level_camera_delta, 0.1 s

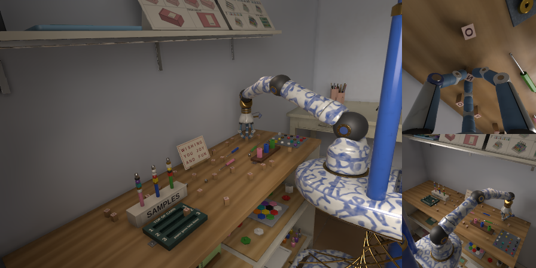R 237 514 1411, 0 100 1, -25 1 -97, 14, tips 0 -13 145, 15 7 146, -15 7 146. Base. Camera 546, -3 32 95, 100 9 0

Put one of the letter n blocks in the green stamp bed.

R500500500500500500486t500505498i489496495m511496495 B500500500
